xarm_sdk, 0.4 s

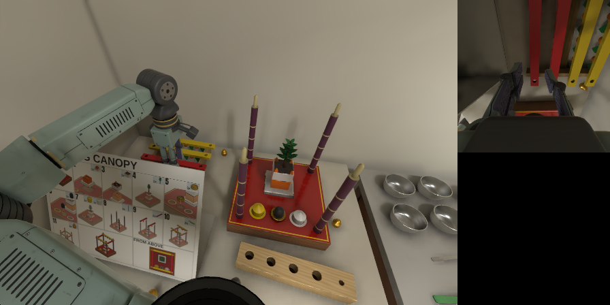R 697 34 887, 0 1 -100, 88 -47 0, 42. Base. Head -14 44. Camera 235 -20 1345, 69 -18 -70, -25 -97 0
arm.set_servo_cartesian([696.8, 33.8, 887.3, -179.8, -0.3, 61.7])
arm.set_gripper_position(300)
base.move(0.0, 0.0, 0.0)
head.move(-14.3, 44.2)

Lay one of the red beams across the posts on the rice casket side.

arm.set_servo_cartesian([704.2, 41.2, 888.1, -179.9, -0.4, 61.7])
arm.set_gripper_position(257)
